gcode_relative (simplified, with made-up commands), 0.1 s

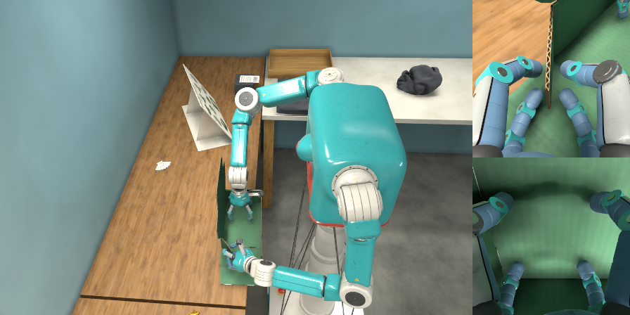R 368 -70 835, -2 0 -100, 68 73 -1, 88, tips 0 -51 123, 52 0 123, 0 50 123, -52 0 123. L 389 147 858, 62 -65 -45, -30 -72 62, 28, tips 0 21 123, 20 0 123, 0 -21 123, -21 0 123. Base. Camera 249 984 2102, 9 -74 -67, -100 -8 -4

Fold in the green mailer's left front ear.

T1 G91 G1 X0.0 Y0.0 Z0.0 A0.0 B0.0 C0.0 S103.6
T2 G91 G1 X-4.3 Y4.0 Z4.1 A0.0 B0.0 C0.0 S28.5
